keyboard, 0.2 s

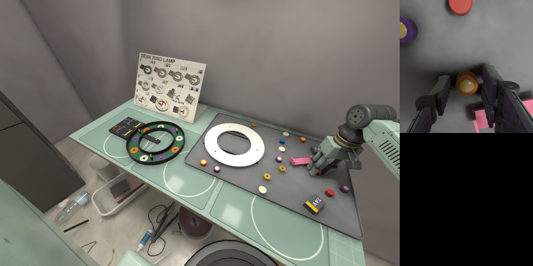R 452 491 326, 0 100 0, -99 0 15, 37. Base. Head 28 43. Camera 520, 0 68 73, 100 0 0

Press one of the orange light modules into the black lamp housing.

> f1 x22
